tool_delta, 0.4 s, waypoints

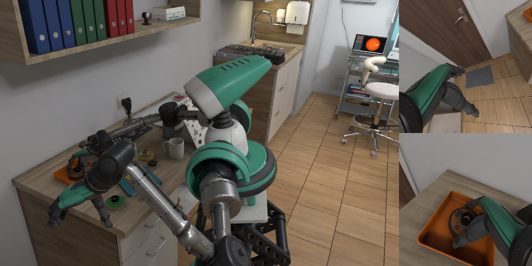R -557 893 1288, -18 93 -31, -88 -1 48, 96, tips 15 -9 124, 23 103 125, 7 105 125, -10 41 64, -22 40 58. L -257 541 585, 0 100 0, 99 0 -15, 96, tips 15 12 123, 21 -106 124, 4 -106 125, -13 -107 122, -28 -104 102. Base. Camera 914, 1 46 89, 100 -3 0

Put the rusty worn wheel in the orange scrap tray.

R505501483501500500500t500500500i500500500m499498500r500499502l500499502 L500499500 B500500500
